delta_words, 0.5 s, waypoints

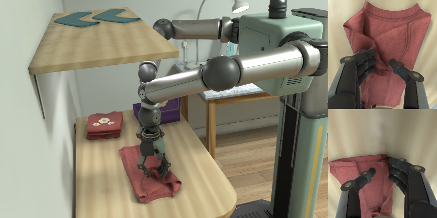R -96 717 1250, -1 100 1, 96 1 28, 30, tips 0 -25 145, 23 23 147, 0 23 146, -23 22 147. L -73 711 1008, 0 100 0, -96 0 -27, 30, tips 0 25 145, 23 -22 147, 0 -23 146, -23 -23 146. Base. Camera 750, -2 41 91, 100 5 0

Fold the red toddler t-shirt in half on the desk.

R left 26 near 7 open 1t500500500i500500500m500500500r500500500 L left 34 down 2 near 8 open 1t500500500i500499500m500500500r500500500 B500500500
